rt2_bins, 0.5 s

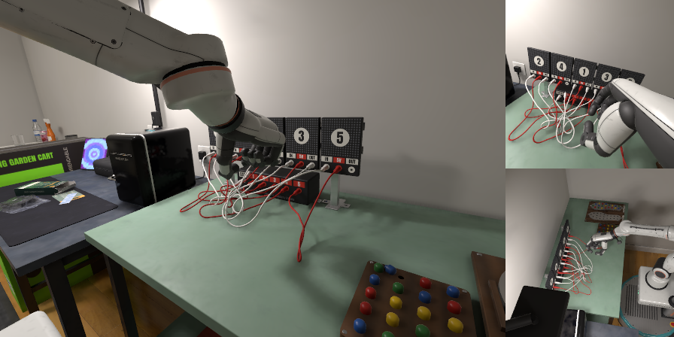R 544 -40 940, 26 39 -88, 97 -14 22, 4, tips 24 49 154, 26 86 157, 9 62 105, -14 57 94, -30 55 84. Base. Camera 131 -386 1097, 77 58 -28, 59 -81 -6

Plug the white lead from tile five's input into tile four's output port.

0 104 108 107 130 167 185 248 128 128 128 128 128 128 128 128 128 128 128 128 128 128 128 128 128 128
